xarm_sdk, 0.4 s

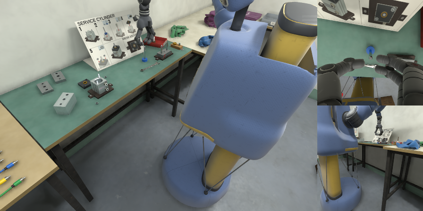R 589 -169 926, 1 0 -100, -15 -99 0, 26, tips 0 -25 159, 15 24 160, -15 23 160. Base. Camera -19 752 1420, 33 -64 -69, -87 -49 4
arm.set_servo_cartesian([588.9, -169.5, 926.1, -179.9, -0.4, -8.5])
arm.set_gripper_position(144)
arm.move_thumb(0.0, -24.8, 158.8)
arm.move_index(15.2, 23.8, 160.2)
arm.move_middle(-15.2, 23.2, 160.1)
base.move(0.0, 0.0, 0.0)

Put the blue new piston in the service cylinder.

arm.set_servo_cartesian([585.1, -170.6, 905.7, -179.9, -0.4, -8.4])
arm.set_gripper_position(146)
arm.move_thumb(0.0, -24.7, 158.8)
arm.move_index(15.2, 24.3, 160.2)
arm.move_middle(-15.2, 23.4, 160.2)
